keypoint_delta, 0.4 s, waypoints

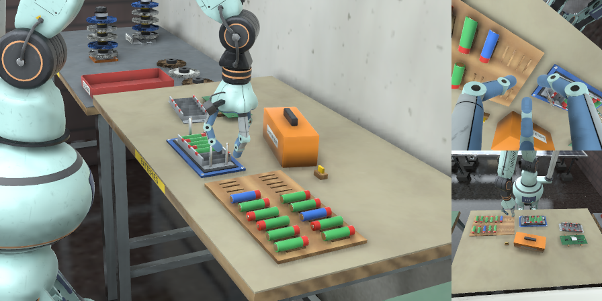R 25 533 1282, -4 100 5, -42 -6 91, 37, tips 0 -26 147, 23 13 147, -23 13 147. Base. Camera 629, 1 39 92, 100 -2 0

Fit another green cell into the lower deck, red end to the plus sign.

R545513373518493471516508480t500500500i500500500m500500500
